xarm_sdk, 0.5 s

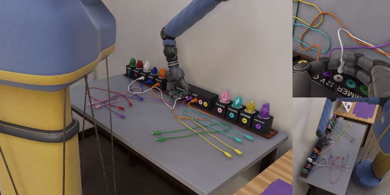R 666 -331 44, -19 -32 -93, 36 86 -37, 3, tips 0 -13 159, 15 11 160, -15 13 161. Base. Camera -837 -649 723, 86 30 -41, 34 -94 2
arm.set_servo_cartesian([666.1, -331.2, 44.4, -158.3, -2.7, 155.9])
arm.set_gripper_position(15)
arm.move_thumb(0.0, -13.0, 159.3)
arm.move_index(15.2, 10.9, 160.2)
arm.move_middle(-15.2, 13.4, 161.0)
base.move(0.0, 0.0, 0.0)

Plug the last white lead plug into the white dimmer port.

arm.set_servo_cartesian([670.4, -334.1, 44.9, -158.2, -2.5, 155.4])
arm.set_gripper_position(0)
arm.move_thumb(0.0, 9.9, 142.3)
arm.move_index(15.2, -6.9, 149.1)
arm.move_middle(-15.2, -8.0, 148.4)
base.move(0.0, 0.1, 0.0)
